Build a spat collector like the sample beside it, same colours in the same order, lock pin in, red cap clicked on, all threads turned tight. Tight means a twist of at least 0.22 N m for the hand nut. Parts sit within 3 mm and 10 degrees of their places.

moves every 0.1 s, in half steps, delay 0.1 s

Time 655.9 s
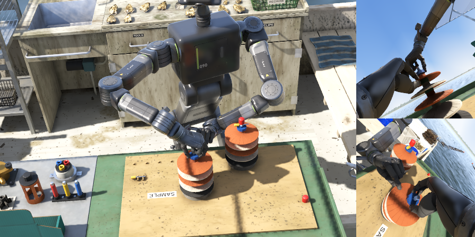C539 R489826600499600500600501508027t513525624i525567625m506567625r490541557l478541552e413778647 L493836616477521405505598520000t515460624i516447625m507455563r490457556l478458551e577821683

R502498502500596498500t508535486r500501499e459480534
R502498502500588500500
R503498504498586500500
R503498504500586500500r499502499
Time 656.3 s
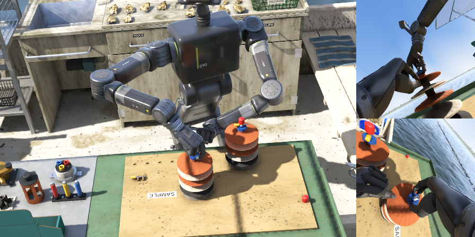C539 R489826600500600500584501446027t514525624i525567625m506567625r490542557l478542551e404774654 L493836616477521405505598520000t515460624i516447625m507455563r490457556l478458551e577821683

R503498504500586500500
R502498502500592500500
R504498501500598500500
R504498501500604500500
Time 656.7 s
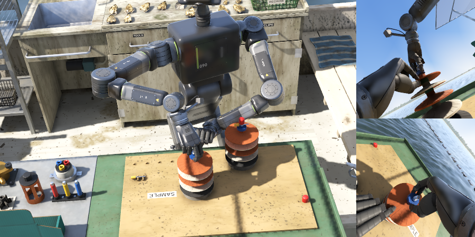C539 R489826600500600500539500408027t513525624i525567625m506567625r490543556l478542551e405771653 L493836616477521405505598520000t515460624i516447625m507455563r490457556l478458551e577821684

R504498501500608502500e577476453
R502498502500610502500t509535486i496481493
R502498502500610502500
R502498502500610502500e592490461
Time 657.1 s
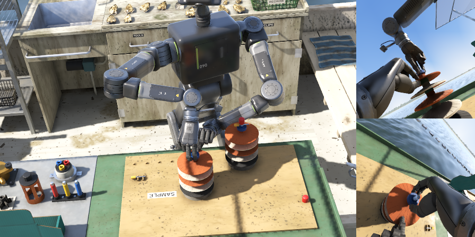C539 R489826601501600500467500405027t514525624i525567625m506567625r490543556l478542551e419768645 L493836616477521405505598520000t515460624i516447625m507455563r490457556l478458551e577821683

R502500502502610502500e600470469
R502498502502610502500e602448481
R502498502500606502500e596448490
R502498502500586502500e572468495
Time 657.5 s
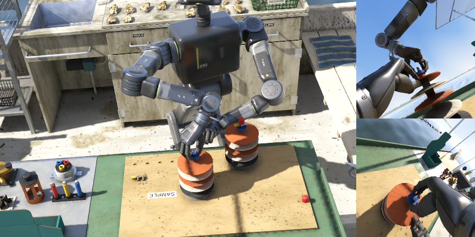C539 R489826601501600500412501452027t515525624i525567625m506566625r490543556l478542551e438762639 L493836616477521405505598520000t515460624i516447625m507455563r490457556l478458551e577821683

R500498502502562502500e551480499
R500496502502532500500
hold
hold
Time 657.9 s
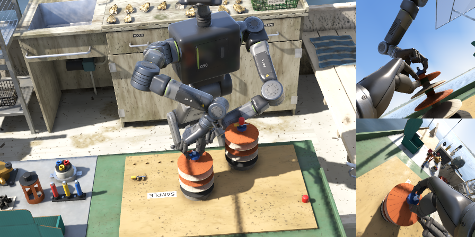C539 R490826601500600500401500487027t515525624i525568625m506566625r490543556l478542551e448757638 L493836616477521405505598520000t515460624i516447625m507455563r490457556l478458551e577821683

Rt507534487m500486494
R500498502502498502500t503517496i498491498m500493498
R500498502500494502500t499500500i500501500m500500501
R500498502500486502500t500499500m500501500
R500498502502474500500t500499500i500502500m500502500
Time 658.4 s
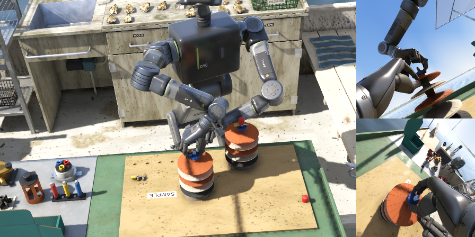C539 R489826601500600499401500485029t515524624i524568625m506567625r490543556l478542551e448757638 L493836616477521405505598520000t515460624i516447625m507455563r490457556l478458551e577821683

R500498502502444500500t500499500i500502500m500502500e469484510
R502496502502414500500t500498500i500503500m500503500
R500496502500396500500t500492500i500508500m500510500r500499502l500499503
R501498504500392500500t500492499i500506500m500509500r500498506e415496526
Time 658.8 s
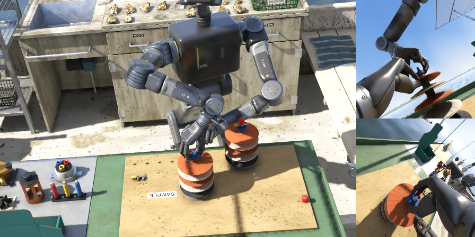C539 R489826600500600500413500451034t515521625i524571625m506570625r490543556l478542551e442755640 L493836616477521405505598520000t515460624i516447625m507455563r490457556l478458551e577821683

R501498504500394500500t500495500i499504500m500506500r500499504l501497504
R503498504500394500500t499500500m500501500r501497504l501499505e410512533
R502498502500392500500t500502500r501498504l501499504
R502498502500392500500l500500503e408526541
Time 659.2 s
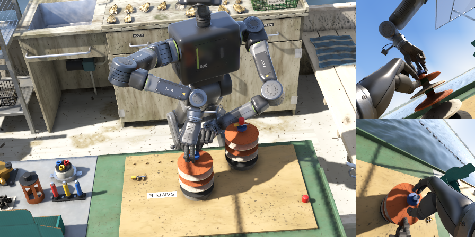C539 R489826600500600501468501405048t515514624i524577625m506578625r490541561l479539556e425755646 L493836616477521405505598520000t515460624i516447625m507455563r490457556l478458551e577821683

R500496502500396500500r500500502l500500502
R500496502500400500500r499500502
R500498502500410498500r499501501e456524526
R502498502500418498500r500501501
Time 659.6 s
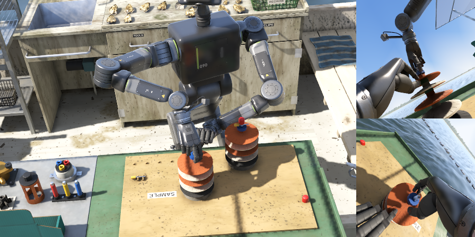C539 R489826601499600500540501408046t515516624i524577625m506578625r490539564l478539559e409761653 L493836616477521405505598520000t515460624i516447625m507455563r490457556l478458551e577821683

R502496500500422498500r500501501e481530508
R502498502500422500500e487552496
R500498502500420500500e496562489
R500498502500416500500e509566480
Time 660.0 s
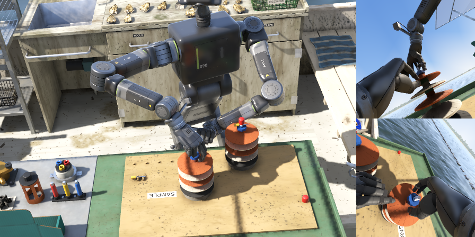C539 R490826600500600500582500443046t515516624i524577625m506578625r490540566l478539559e405767654 L493836616477521405505598520000t515460624i516447625m507455563r490457556l478458551e577821683

R500500502500408500500
R501500504500400500500
R503498506500392500500
R503496506500390500500
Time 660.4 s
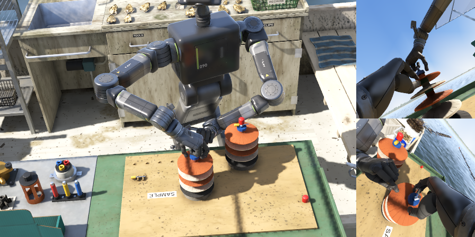C539 R489826600499600500600501501046t515516624i524577625m506578625r490540566l478539559e410777649 L493836616477521405505598520000t515460624i516447625m507455563r490457556l478458551e577821683

R503496504500392500500e590504449
R502498502500398500500
R501498504500412500500e583492464
R501498504500434500500
